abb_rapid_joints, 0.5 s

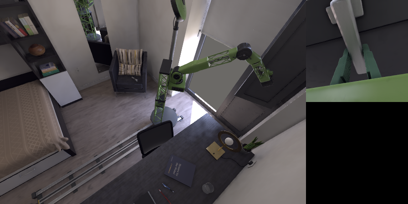R joints 5 49 82 -82 -81 -42, 1055 142 1420, 30 95 0, 0 0 100, 27. Torso joints 895. Base. Camera -2 -1381 2345, -10 62 -78, 98 21 4
MoveAbsJ [5.5,49.2,82.5,-82.1,-81.1,-42.2], vmax, fine, tool0;
g_MoveTo 26.7;
Set_torso [895.5];
Set_base [0.0,0.0,0.0];

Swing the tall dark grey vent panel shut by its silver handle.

MoveAbsJ [1.7,48.0,85.4,-73.6,-73.2,-45.7], vmax, fine, tool0;
g_MoveTo 0.0;
Set_base [-0.1,-0.1,0.0];
